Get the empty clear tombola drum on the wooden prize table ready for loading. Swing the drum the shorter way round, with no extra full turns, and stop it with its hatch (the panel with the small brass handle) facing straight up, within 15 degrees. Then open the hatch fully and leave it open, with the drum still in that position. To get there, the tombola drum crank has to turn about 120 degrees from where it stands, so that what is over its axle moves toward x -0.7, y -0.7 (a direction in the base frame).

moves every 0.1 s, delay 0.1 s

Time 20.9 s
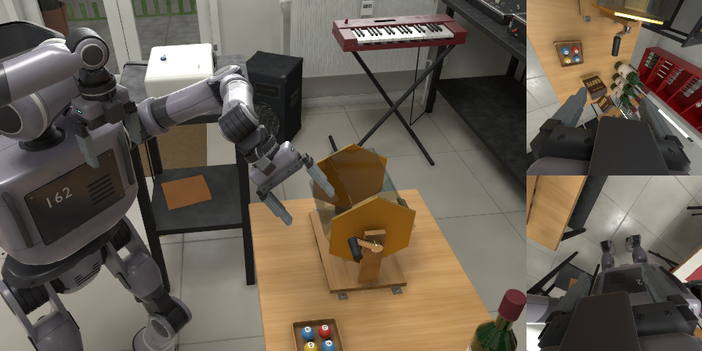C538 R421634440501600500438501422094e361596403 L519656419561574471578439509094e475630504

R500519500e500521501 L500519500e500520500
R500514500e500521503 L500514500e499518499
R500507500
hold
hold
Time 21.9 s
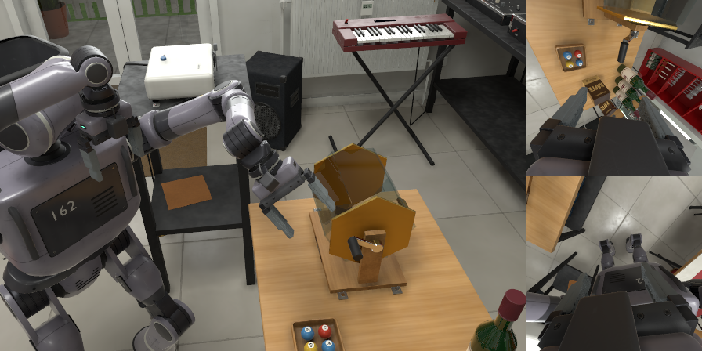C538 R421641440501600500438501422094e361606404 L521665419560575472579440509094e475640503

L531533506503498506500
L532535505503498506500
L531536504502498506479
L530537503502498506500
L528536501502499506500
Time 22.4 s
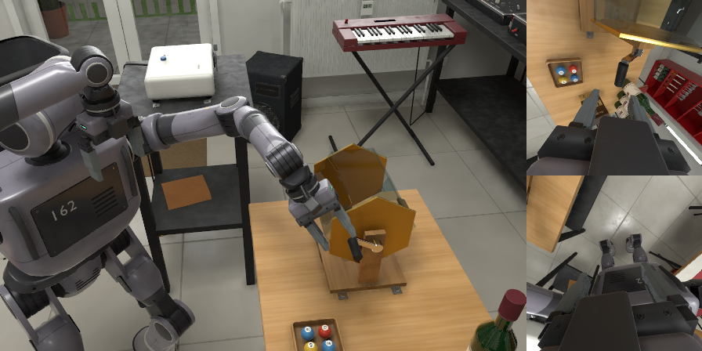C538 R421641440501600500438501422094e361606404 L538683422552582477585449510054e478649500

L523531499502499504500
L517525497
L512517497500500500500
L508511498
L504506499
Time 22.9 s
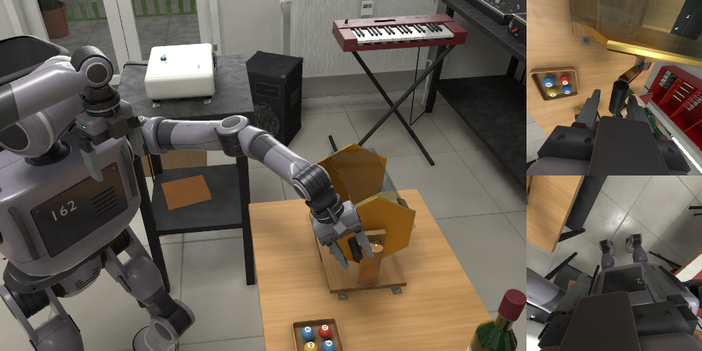C538 R421642440501600500438501422094e361606404 L548697422548585480588453510049e478657491

hold
hold
L500499500500500500474
hold
hold
hold
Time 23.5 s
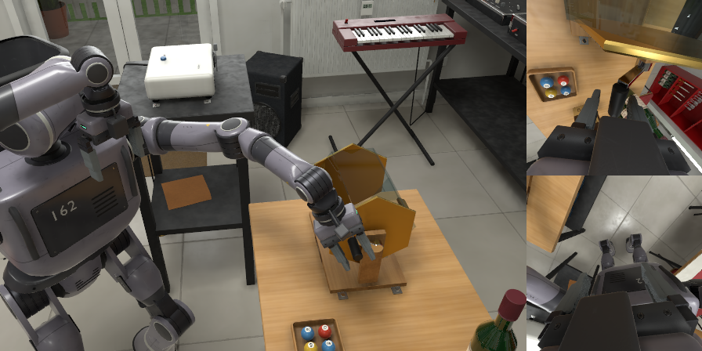C538 R421642440501600500438501422094e361606404 L548698422548585479588453510049e478658490

hold
hold
hold
hold
L498505500501499496500
L497511500502499492500
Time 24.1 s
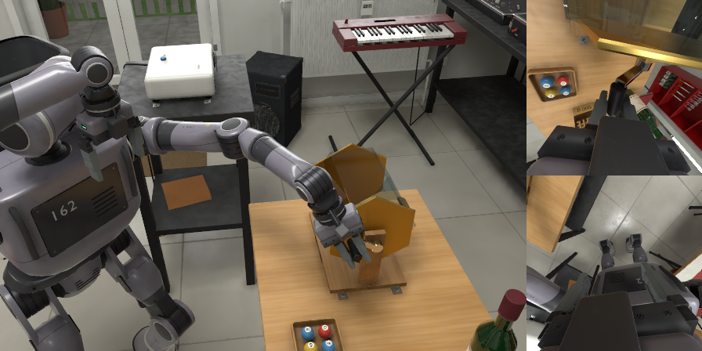C538 R421642440501600500438501422094e361606404 L548698422548585479588453510025e478658490

L497518500503499488500
L498523500503499485500
L501528500503499484500
L505529501503499484500
L510527501503499484500
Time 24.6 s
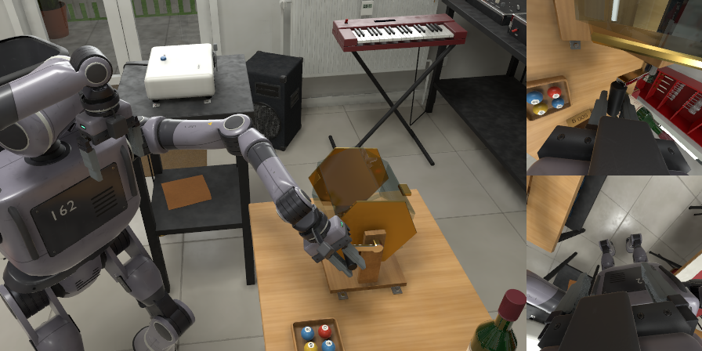C538 R421641440501600500438501422094e361606404 L547705422566573485575434509025e480660495

L514526502503499484500
L518523502503498483500
L520520502502498483500
L523516502502499483500
L525513502502499483500
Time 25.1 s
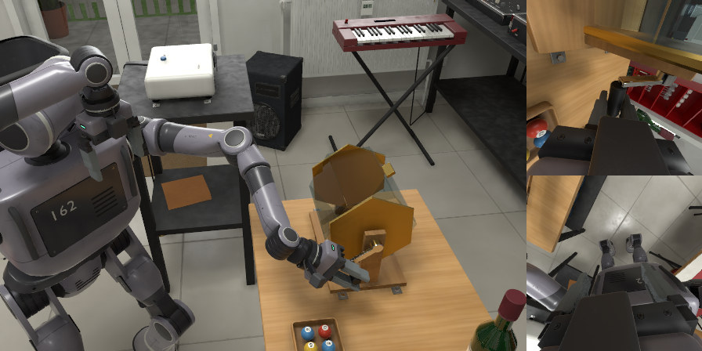C538 R421641440501600500438501422094e361606404 L553717423585551492552415506025e480667491

L527509502502498483500
L527505502502498483500
L525501501502499485500
L522498501502499487500
L517497500501499490500
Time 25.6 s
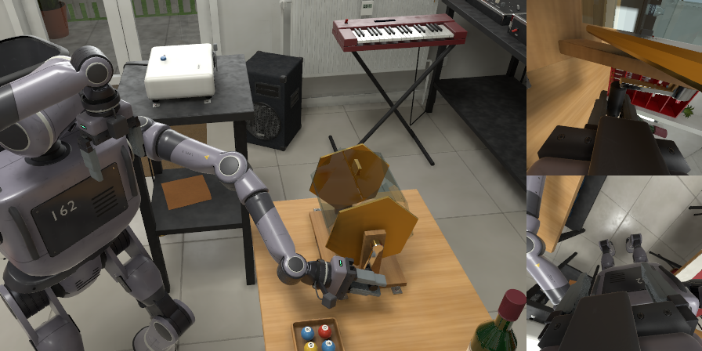C538 R421641440501600500438501422094e361606404 L565723425597525497525403503026e475680482

L511496499501499493523
L507496499501500496500
L504497499501500498500
hold
L500501500
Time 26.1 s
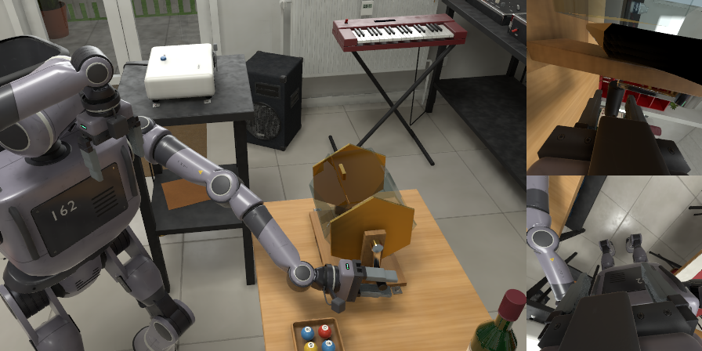C538 R421641440501600500438501422094e361606404 L571722425599514498514401502049e470688475

L500500500500500500500
hold
hold
hold
L491499501503501501500
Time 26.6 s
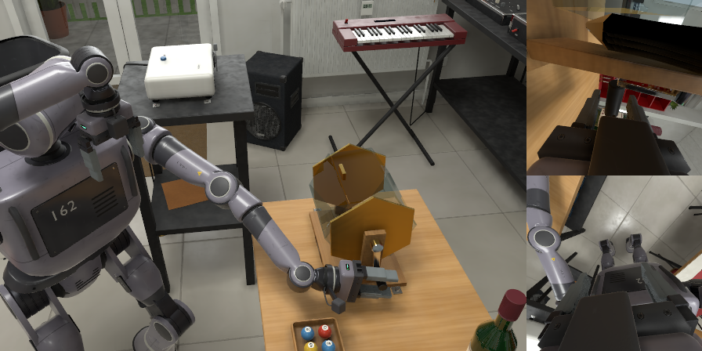C538 R421642440501600500438501422094e361606404 L571722425599514498514401502049e470688475

L482498501507502502500
L475495502510503503500
L466493500513505505500
Re500500501 L460488500515506506500e511461520
L459483500517506506500
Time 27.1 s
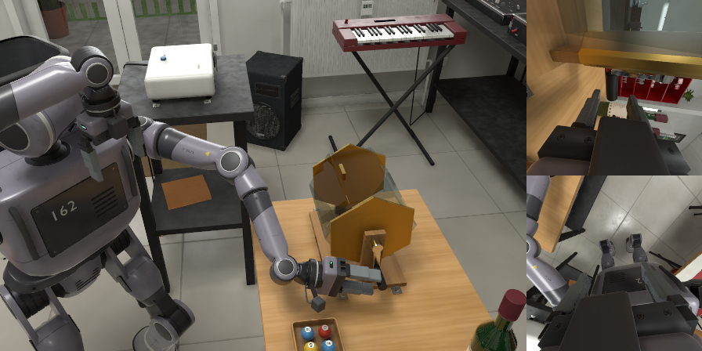C538 R421642440501600500438501422094e361606404 L558719425598520494519403485049e477676484

L461479500517506506509
L464475500517505506500
L468471502517505506500
L472467505517506506500
L477464509517506506500
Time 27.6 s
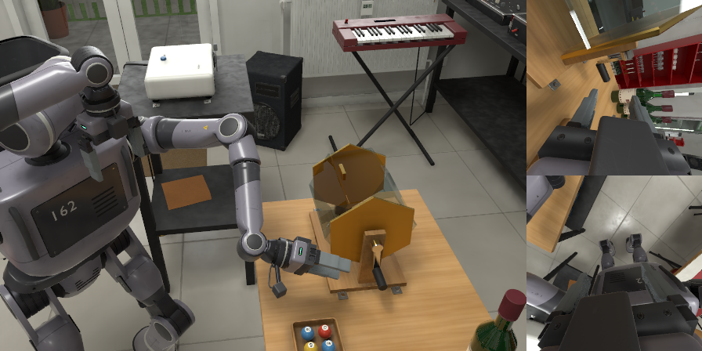C538 R421642440501600500438501422094e361606404 L539706424594533491526415455058e478657492

L482463513517505506500
L486463516517505506500e498477525
L490464521517506506500
L493465526516506506500
L496466529516506506500
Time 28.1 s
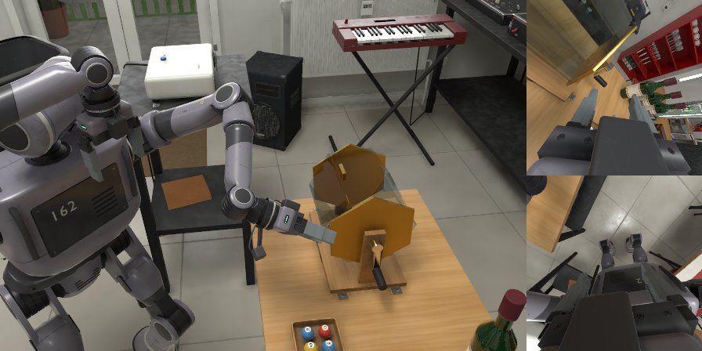C538 R421642440501600500438501422094e361606404 L530687432589545492527435429058e476642504

L498468532517506507500
L500471534517506507500
L501473536517506506500
L503477538517506506500e497499531
L504479540517506506500e499504531
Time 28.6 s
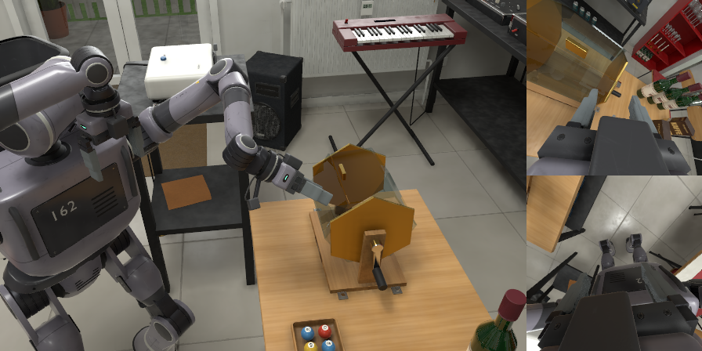C538 R421642440501600500438501422094e361606404 L529671450582557497523462410058e473633521

L506482542516505506500e497502529
L506484540515505506500
L505488534513505505500
L504492525510504503500
L502497512
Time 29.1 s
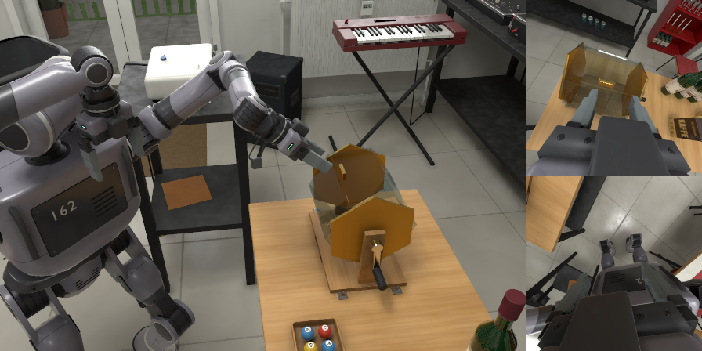C538 R421642440501600500438501422094e361605404 L531662469576565504515488402058e470635536

hold
hold
L500500500
L500500500501500500497
L506505502502501501497
L514512503504502502500
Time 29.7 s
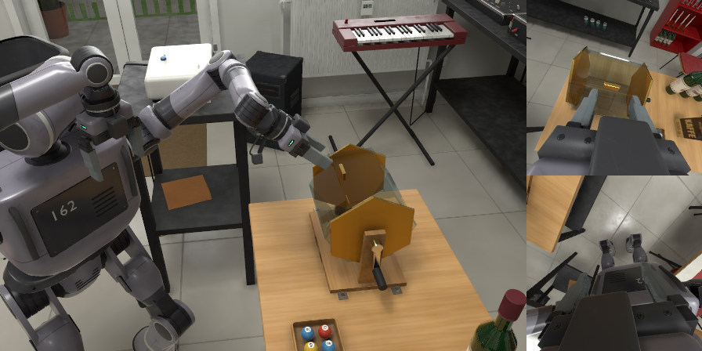C538 R421642440501600500438501422094e361605404 L531662471576565505514491401058e470635537

L521518504505502502500e507511496
L522520503506502502500e509514495
L520519503504502501500
L517515503
L512511502
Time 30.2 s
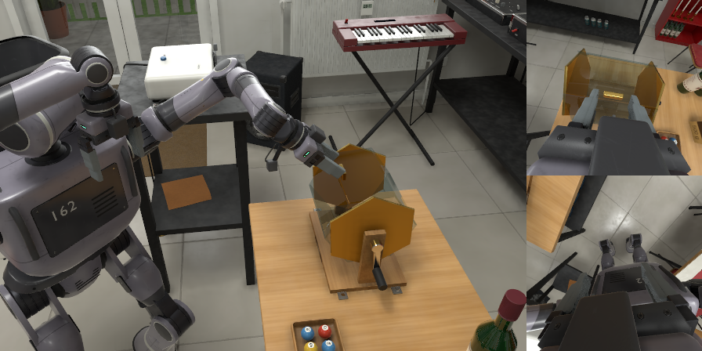C538 R421642440501600500438501422094e361606404 L541670473574567508511500401055e473640535

L508507500500500500500
L504503500
L502501500
hold
L500500500500500500482
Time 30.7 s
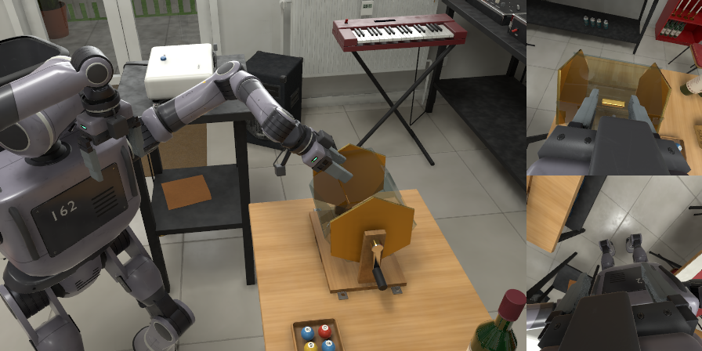C538 R421642440501600500438501422094e361606404 L545674474574567508511500401055e474641535

hold
hold
hold
hold
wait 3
L501495500500500501500
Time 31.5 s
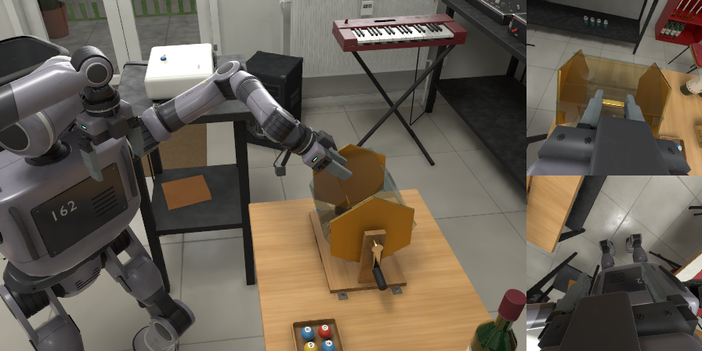C538 R421642440501600500438501422094e361606404 L545674474574567508511500401040e474641535

L502490500
L504482501500500502500
L506477501500500502500
L509475501501499502500
L512476501501499502500
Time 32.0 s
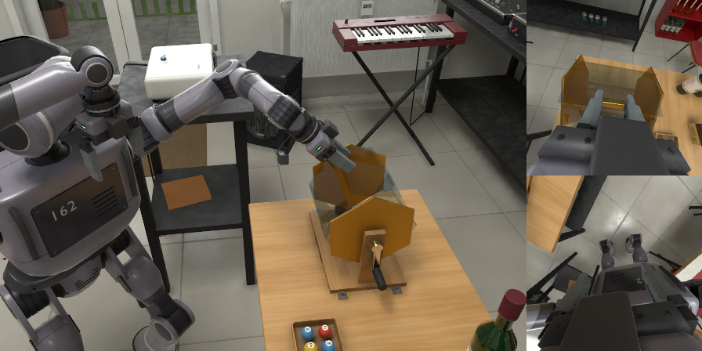C538 R421642440501600500438501422094e361606404 L547666474571570506510499400040e474640534

L515478501501499503500
L518479502501499503500
L520481502501499502500
L521483502501499502500
L521487502501500502500
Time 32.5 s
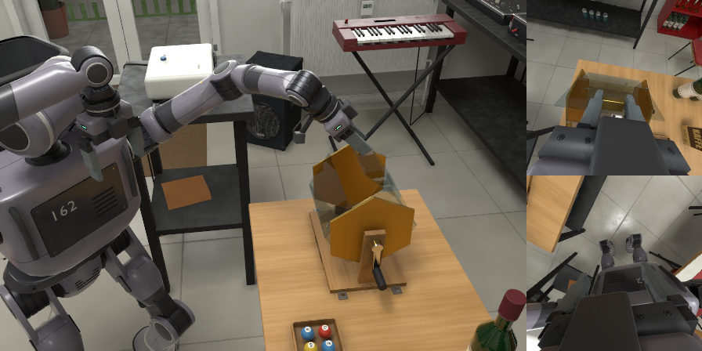C538 R421642440501600500438501422094e361606404 L556656475567574506510499401040e474636525

L520489501501500502500
L516492501501499501500
L511495501501499500520
L506496500
L503497500
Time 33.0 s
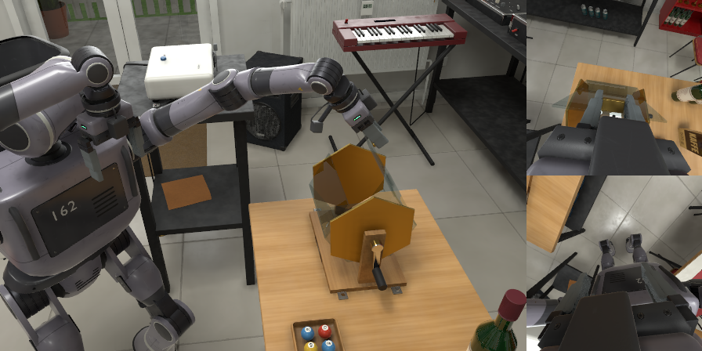C538 R421642440501600500438501422094e361606404 L564652476564577506510499401040e475637512

hold
hold
hold
hold
hold
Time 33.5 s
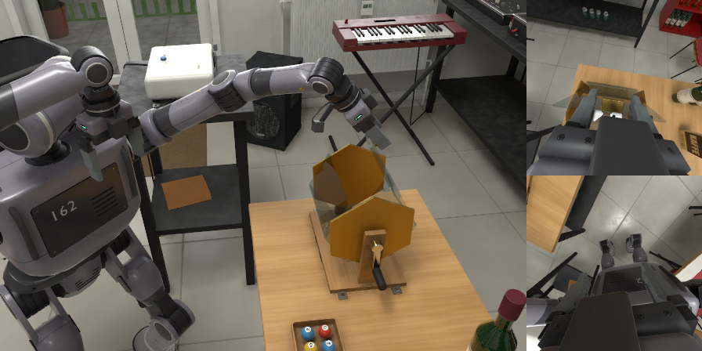C538 R421642440501600500438501422094e361606404 L565652476564576507511500401060e475637510

hold
L496495500
L491489500
L484485499500500499500
L480487499
L477496499500500499500
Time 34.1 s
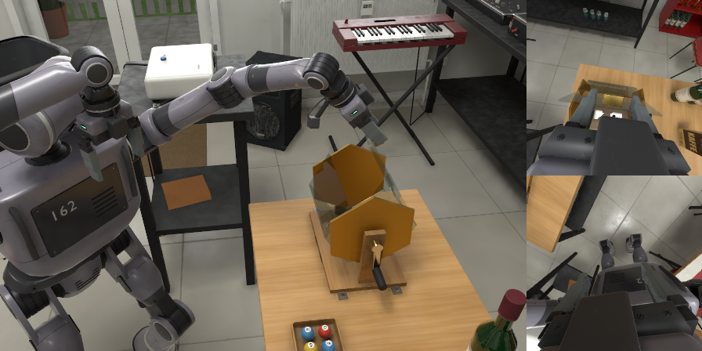C538 R421642440501600500438501422094e361606404 L561648476565576507511500401060e473634513

L476506498500500499500
L479515498500500499500
L485520499500500499500
L497522500500500499500
L510521501500500499500
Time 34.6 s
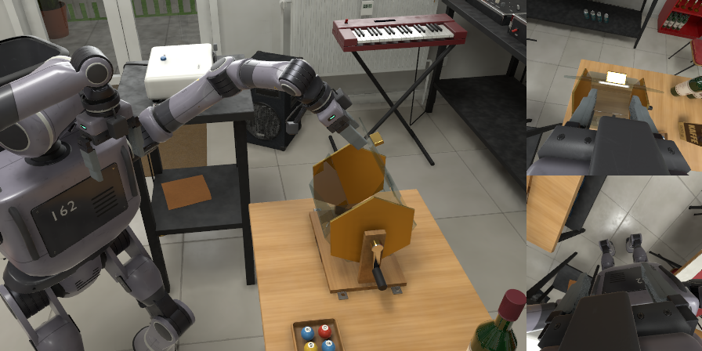C538 R421642440501600500438501422094e361606404 L550651474567574507511500401060e473634525

L521513502501500499500
L526503502500500499500
L527497501500500499500
L528496501500500499500
L529498501500501498500
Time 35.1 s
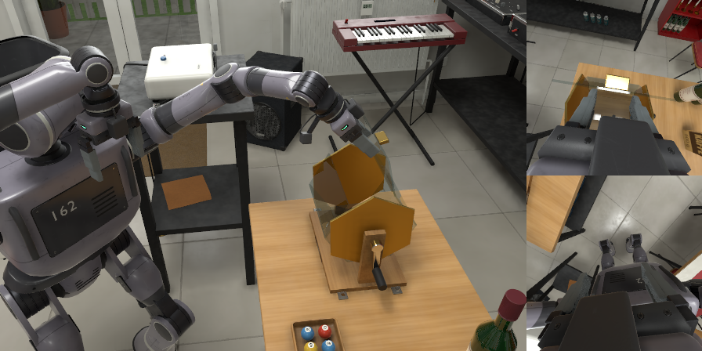C538 R421642440501600500438501422094e361606404 L560656476568573507511500401060e475637521

L528501501
L524503502500500498500
L520504501
L516503501
L511503500500500499500
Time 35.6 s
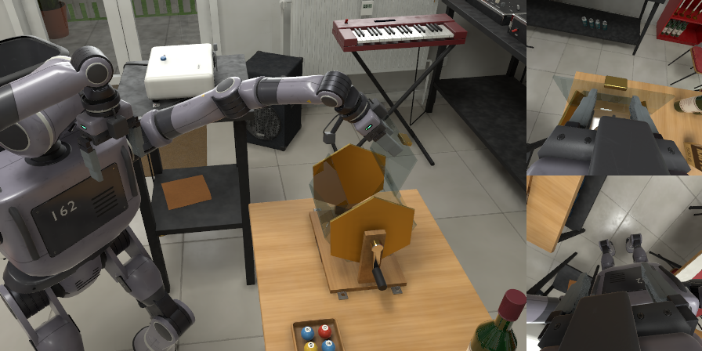C538 R421642440501600500438501422094e361606404 L574657477570571507511500401060e477641508

L506502500
hold
hold
hold
L486488499500500500534
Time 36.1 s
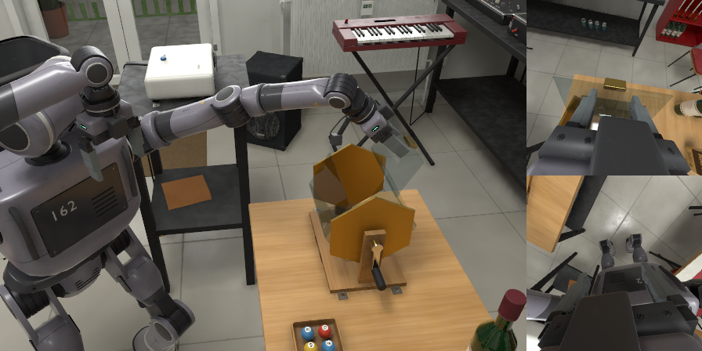C538 R421642440501600500438501422094e361606404 L577658477570571507511499401060e477643502

L472476498
L460468499
L456469498
L456472497e487478525
L457474497
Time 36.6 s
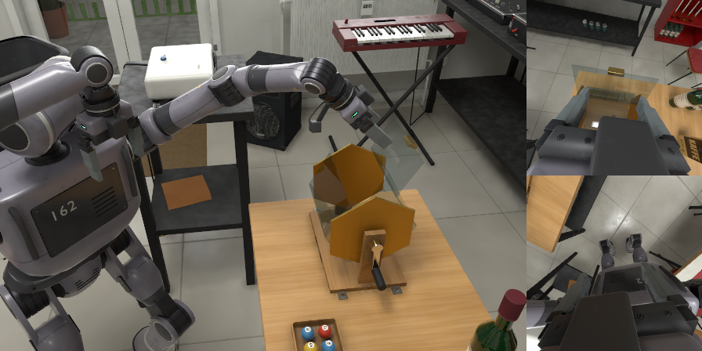C538 R421642440501600500438501422094e361606404 L562647476571571507510499401094e474635517

L470483499501499500500
L487493500
hold
hold
hold
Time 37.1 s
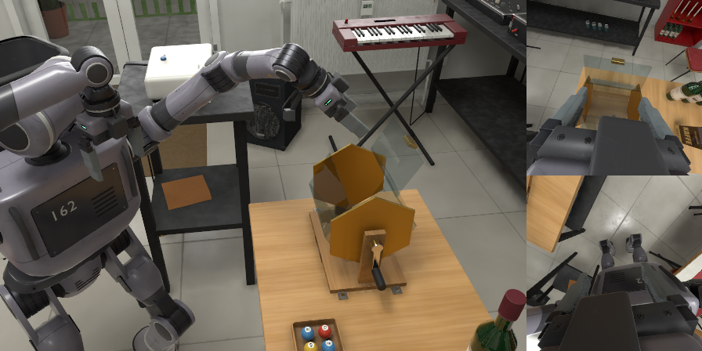C538 R421642440501600500438501422094e361606404 L550639475571570508511500401094e470629522

hold
hold
hold
hold
hold
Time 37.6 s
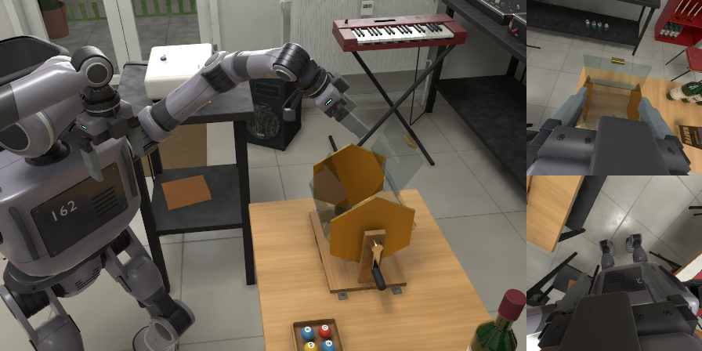C538 R421642440501600500438501422094e361606404 L550639475571570508511500401094e470629522

hold
hold
hold
hold
hold
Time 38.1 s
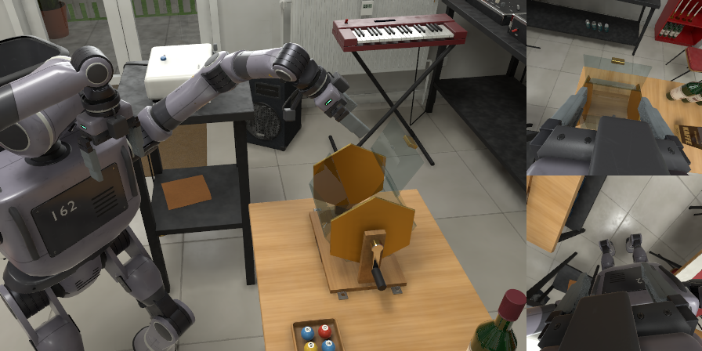C538 R421642440501600500438501422094e361606404 L550639475571570508511500401094e470629522

done
